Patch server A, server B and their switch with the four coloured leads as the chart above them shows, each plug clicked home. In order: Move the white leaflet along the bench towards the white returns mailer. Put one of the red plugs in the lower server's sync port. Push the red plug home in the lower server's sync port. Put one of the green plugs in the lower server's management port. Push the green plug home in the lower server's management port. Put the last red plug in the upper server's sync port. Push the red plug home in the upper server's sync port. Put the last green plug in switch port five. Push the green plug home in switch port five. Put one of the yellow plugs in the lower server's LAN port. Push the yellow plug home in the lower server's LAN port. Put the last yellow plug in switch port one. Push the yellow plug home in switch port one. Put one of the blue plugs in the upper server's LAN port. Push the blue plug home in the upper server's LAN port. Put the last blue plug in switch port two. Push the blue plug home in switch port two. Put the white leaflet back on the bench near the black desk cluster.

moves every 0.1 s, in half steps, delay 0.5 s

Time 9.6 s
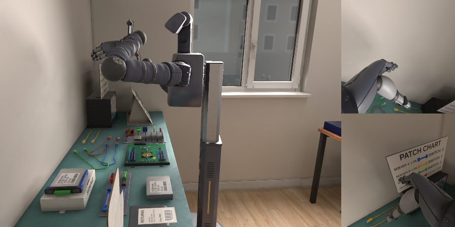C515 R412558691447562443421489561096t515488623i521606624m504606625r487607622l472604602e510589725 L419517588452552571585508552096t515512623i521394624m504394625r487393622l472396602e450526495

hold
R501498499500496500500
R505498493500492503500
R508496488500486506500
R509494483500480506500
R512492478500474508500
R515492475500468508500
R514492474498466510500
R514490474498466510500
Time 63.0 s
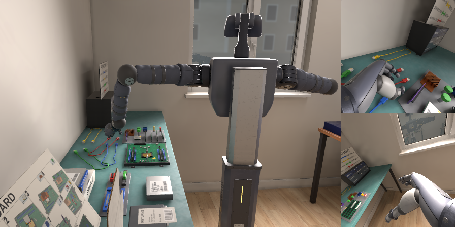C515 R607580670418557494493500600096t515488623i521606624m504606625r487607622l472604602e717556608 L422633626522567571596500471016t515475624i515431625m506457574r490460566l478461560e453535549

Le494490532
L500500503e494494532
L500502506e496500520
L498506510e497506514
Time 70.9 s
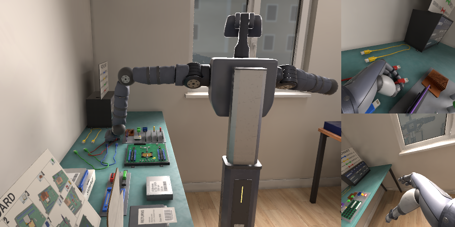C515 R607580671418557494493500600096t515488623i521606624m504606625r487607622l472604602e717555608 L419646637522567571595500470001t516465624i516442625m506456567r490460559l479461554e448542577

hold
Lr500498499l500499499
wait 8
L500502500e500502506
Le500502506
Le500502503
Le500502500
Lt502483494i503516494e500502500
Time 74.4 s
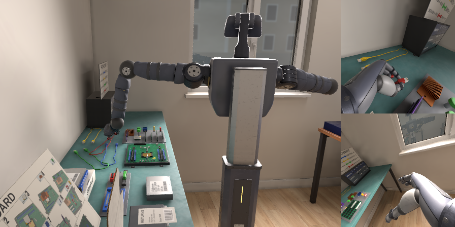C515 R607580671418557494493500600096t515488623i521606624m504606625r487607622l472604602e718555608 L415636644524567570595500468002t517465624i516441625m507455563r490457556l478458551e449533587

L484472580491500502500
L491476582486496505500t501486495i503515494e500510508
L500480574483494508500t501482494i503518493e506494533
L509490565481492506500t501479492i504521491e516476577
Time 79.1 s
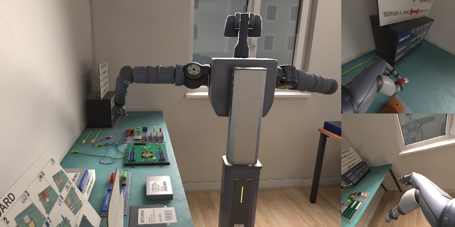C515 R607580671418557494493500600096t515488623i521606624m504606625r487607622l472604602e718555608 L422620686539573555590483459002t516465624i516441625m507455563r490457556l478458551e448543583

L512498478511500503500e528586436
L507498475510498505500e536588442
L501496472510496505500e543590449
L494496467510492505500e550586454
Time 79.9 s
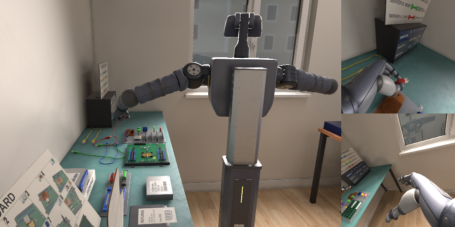C515 R607580671418557494493500600096t515488623i521606624m504606625r487607622l472604602e718555608 L427621677537568564589493455002t516465624i516441625m507455563r490457556l478458551e454567562

L483504458506486503500e548546481
L486504464506486503500e542538486
L490504471504488502500e534528490
L494504479501492501500e524518494
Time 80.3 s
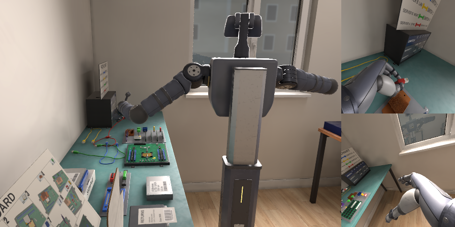C515 R607580671418557494493500600096t515488623i521606624m504606625r487607622l472604602e718555608 L424621668528564571593500464002t516465624i516441625m507455563r490457556l478458551e466585553

L496504487501496501500
hold
hold
hold
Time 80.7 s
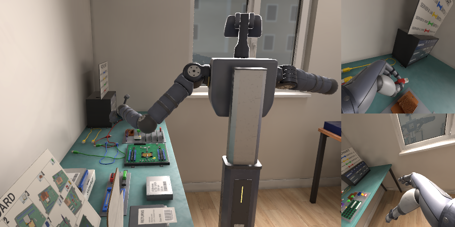C515 R607580671418557494493500600096t515488623i521606624m504606625r487607622l472604602e718555608 L420621660519561577596503474002t516465624i516441625m507455563r490457556l478458551e476595548

hold
hold
hold
hold
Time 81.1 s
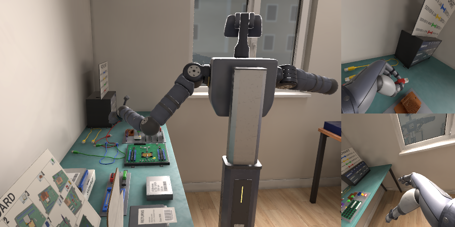C515 R607580671418557494493500600096t515488623i521606624m504606625r487607622l472604602e718555608 L419622658516561578597504476002t516465624i516441625m507455563r490457556l478458551e480597547

hold
hold
hold
hold
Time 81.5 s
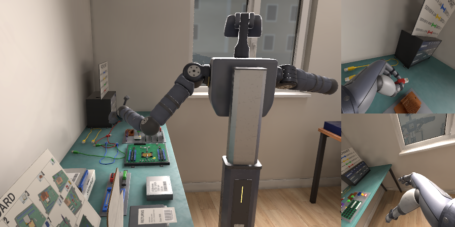C515 R607580671418557494493500600096t515488623i521606624m504606625r487607622l472604602e718555608 L419622658517561578597504476002t516465624i516441625m507455563r490457556l478458551e479597547

hold
hold
B502500500
B508500501
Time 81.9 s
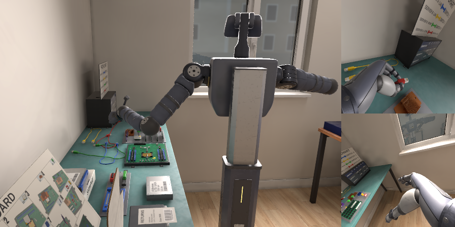C515 R607580671418557494493500600096t515488623i521606624m504606625r487607622l472604602e718555608 L419622658517561578597504476002t516465624i516441625m507455563r490457556l478458551e479597547

B516500501
B523500502
B530500502
B537500503
B543500504
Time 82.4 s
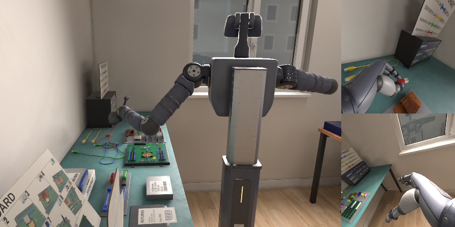C515 R607579671418557494493500600096t515488623i521606624m504606625r487607622l472604602e718555608 L419622658517560578597504476002t516465624i516441625m507455563r490457556l478458551e479597547

L500500503 B549500504
B554500504
B559500505
B563500506
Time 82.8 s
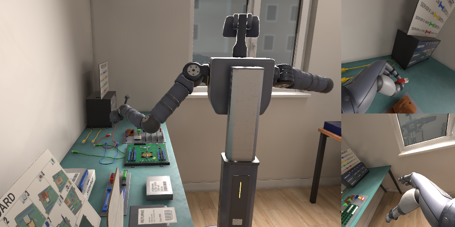C515 R606580684418557494492500600096t515488623i521606624m504606625r487607622l472604602e717555623 L419622670516561578597504477002t516465624i516441625m507455563r490457556l478458551e480597560

B566500506
B568501506
B570501506
B571500505
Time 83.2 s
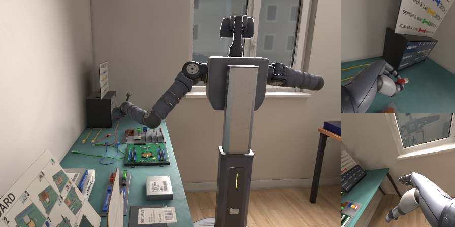C515 R605580705418557493491500600096t515488623i521606624m504606625r487607622l472604602e717555641 L418622689515561578597504478002t516465624i516441625m507455563r490457556l478458551e480597576

B571500504
B571500506
B569501506
B567501506
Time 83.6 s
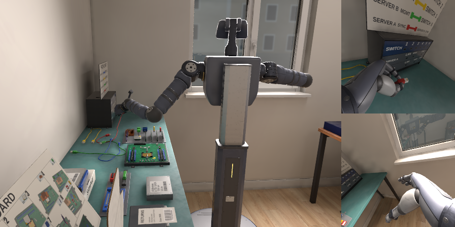C515 R603580734419557491489500599096t515488623i521606624m504606625r487607622l472604602e716555672 L416622714513561578598504480002t516465624i516441625m507455563r490457556l478458551e480597603

B564500505
B561500503
B556500504
B551500505
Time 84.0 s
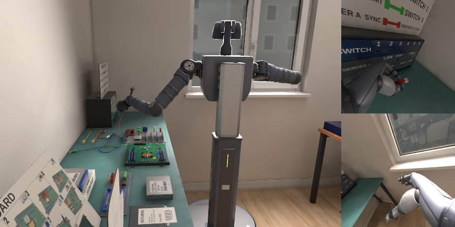C515 R600580766419557490488500599096t515488623i521606624m504606625r487607622l472604602e714555705 L414622744512561579598504481002t516465624i516441625m507455563r490457556l478458551e479597632

B546500504
B540500504
B533500503
B526500502
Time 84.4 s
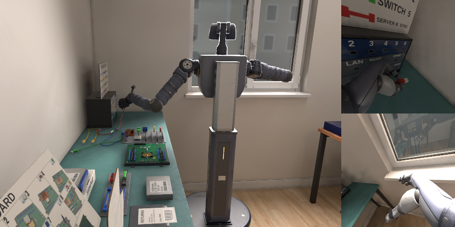C515 R597580797419557488486500599096t515488623i521606624m504606625r487607622l472604602e712555742 L411622771511561579598504483002t516465624i516441625m507455563r490457556l478458551e478597665

B519500502
B512500501
hold
hold
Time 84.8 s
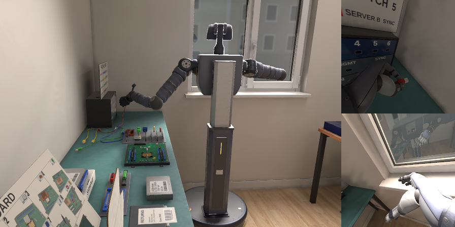C515 R595580814419557488485500599096t515488623i521606624m504606625r487607622l472604602e710555758 L409622786510561579599504484002t516465624i516441625m507455563r490457556l478458551e478597678

hold
hold
hold
hold
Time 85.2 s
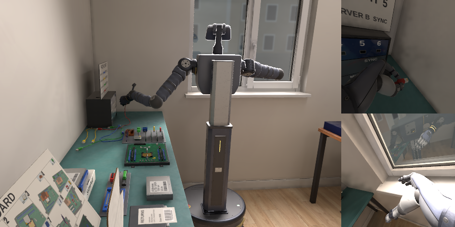C515 R594580821419557487484500599096t515488623i521606624m504606625r487607622l472604602e709555768 L408622793510561579599504484002t516465624i516441625m507455563r490457556l478458551e477597687

hold
L503500497500496500500
L504500496500488500500
L506498495499482501500
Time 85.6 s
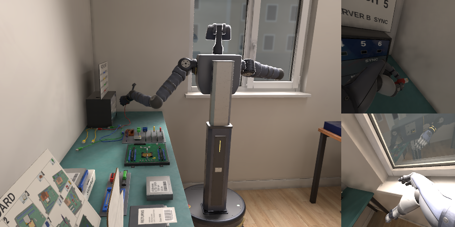C515 R594580820419557487484500599096t515488623i521606624m504606625r487607622l472604602e710555767 L408622792510561579599504484002t516465624i516441625m507455563r490457556l478458551e477597687

L509498495497476500500
L509500492497470500500
L509500492497466500500
L510500491497466500500t502485495i503518493
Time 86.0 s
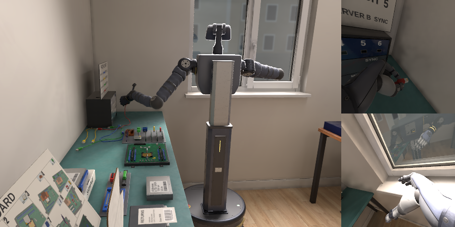C515 R594580820419557487485500599096t515488623i521606624m504606625r487607622l472604602e710555767 L408622792507561579599504488002t516465624i516441625m507455563r490457556l478458551e480600688

L510498491497466500500t503481493i504521491
L509498492497464500500t503478492i505524489
L510500493497464500500t503475490i505526487e548526562
L510502493497466500500t503472487i505529484e536516548
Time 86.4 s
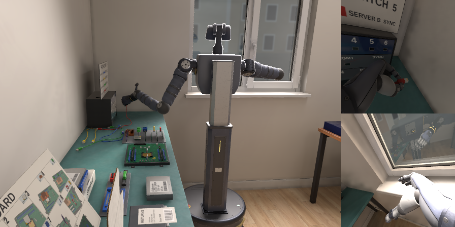C515 R594580820419557487485500599096t515488623i521606624m504606625r487607622l472604602e710555767 L410622790490562578599504510002t516465624i516441625m507455563r490457556l478458551e493612697

L509500492497466500500t503473488i505527486e524510538
L506502492497466500500t503476490i505524488e513506532
L503504492499464499500t502485495i503516493m500500499r500500499l500500499e504502529
L502504493499464499500t502488496i502513495e496500528
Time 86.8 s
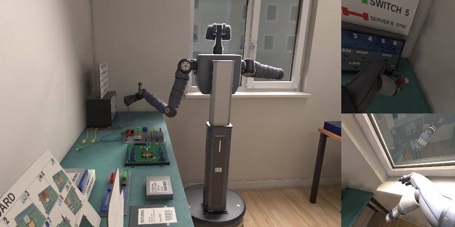C515 R594580820419557487485500599096t515488623i521606624m504606625r487607622l472604602e710555767 L411622788470564571593504535001t516465624i516442625m507455563r490457556l478458551e505619710

L500506494497466500500e490498528
L499506496496466498500t501488496l501500500e483498529
L497506497497466497500e480496532
L496508498499466499500
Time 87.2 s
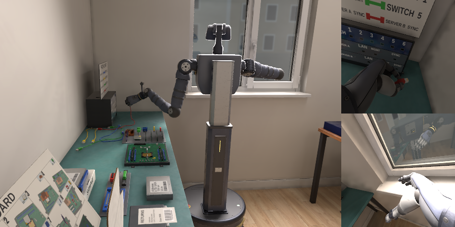C515 R594580820419557487485500599096t515488623i521606624m504606625r487607622l472604602e710555767 L412622785453565560581504559001t517465624i516442625m507455563r490457556l478458551e508621717

L496508498499464499500
L496508498497464497500e493492558
L494508500497466497500e488488555
L493508501500466497500e488484555
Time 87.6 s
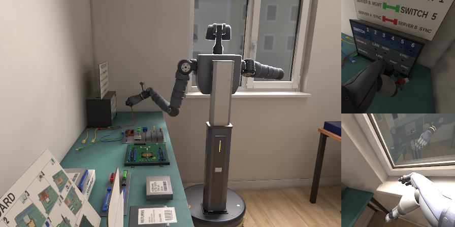C515 R594580820419557487485500599096t515488623i521606624m504606625r487607622l472604602e710555767 L411623784440566545563504577002t517466624i517442625m507455562r490457555l478458550e506620724

L493508501500466497500e489482559
L491508502499466499500e493480566
L491510502499466499500
L493510504500464497500
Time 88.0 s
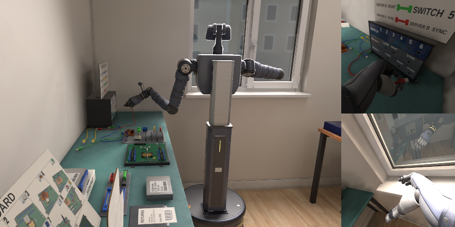C515 R594580820419557487485500599096t515488623i521606624m504606625r487607622l472604602e710555767 L410625783431568527540505591002t517466624i517442625m507455562r490457555l478458550e504618736

L490510501500466497500
L486512499500470497500
L483516499500476497500
L477520499500486497500
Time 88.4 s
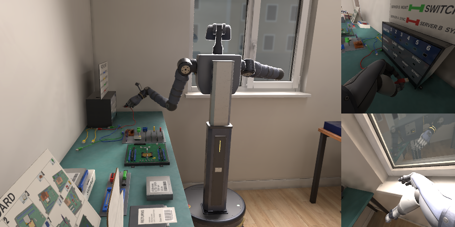C515 R594580820419557487485500599096t515488623i521606624m504606625r487607622l472604602e710555767 L408627782428569508516505599002t516466624i517442625m507455562r490457555l478458550e502614749

L475526496
L479522495
L486514497500500500500
L492506500
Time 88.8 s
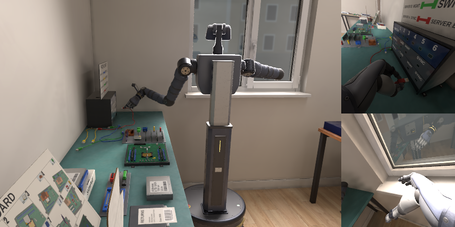C515 R594580820419557487485500599096t515488623i521606624m504606625r487607622l472604602e710555767 L405630782429570493495505600002t516466624i517442625m507455562r490457555l478458550e498609757

L496504501t502487496m500500501r500500501
hold
hold
hold
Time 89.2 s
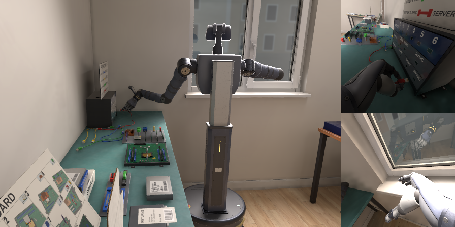C515 R594580820419557487485500599096t515488623i521606624m504606625r487607622l472604602e710555767 L400635781430570490490505599002t516466624i517442625m507455562r490457555l478458550e493604760

L494498500503500500500
L490498501506498500500
L487498501506496500500
L486498499
L487498498503500500500
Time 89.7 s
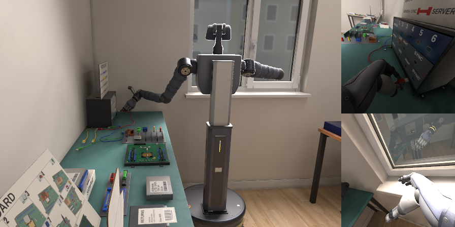C515 R594580820419557487485500599096t515488623i521606624m504606625r487607622l472604602e710555767 L400635781430570490490505599002t517466624i517442625m507455563r490457556l478458550e492604761

L487498498
L490498498
L493500498
L493500498
